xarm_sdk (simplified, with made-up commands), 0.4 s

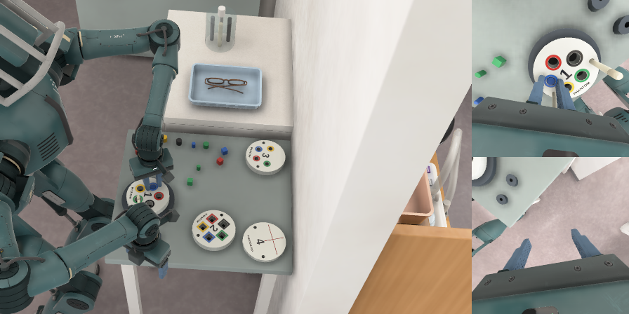R 412 -270 969, 1 1 -100, 91 -42 0, 80. L 362 27 868, 1 0 -100, -86 -51 -1, 24. Base. Camera 616 -941 2347, -2 60 -80, 99 12 7
right.set_servo_cartesian([412.2, -269.7, 969.3, 179.9, -0.5, 64.9])
right.set_gripper_position(620)
left.set_servo_cartesian([362.2, 27.5, 868.1, -179.5, -0.3, -59.1])
left.set_gripper_position(184)
base.move(0.0, 0.0, 0.0)

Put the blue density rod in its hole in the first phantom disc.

right.set_servo_cartesian([412.2, -269.8, 969.3, 179.8, -0.5, 64.9])
left.set_servo_cartesian([361.2, 27.4, 883.1, -179.4, -0.3, -59.1])
base.move(-0.2, 0.0, 0.0)
